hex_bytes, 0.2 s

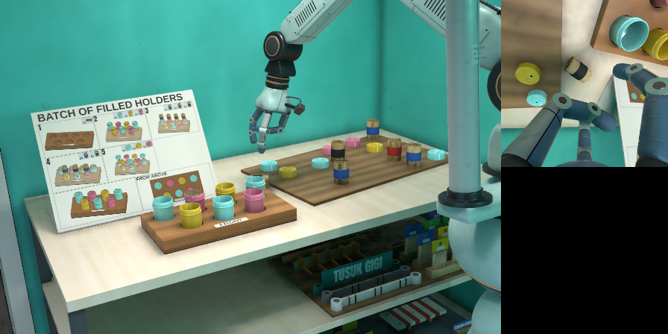R 20 465 1526, -20 98 -4, -96 -20 -20, 69, tips 0 29 102, 42 24 147, -44 25 147. Base. Camera 602, -2 33 95, 100 5 0

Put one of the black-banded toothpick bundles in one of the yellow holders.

7807DC86A7537AF93D7C3800800800800800800800800800800800800
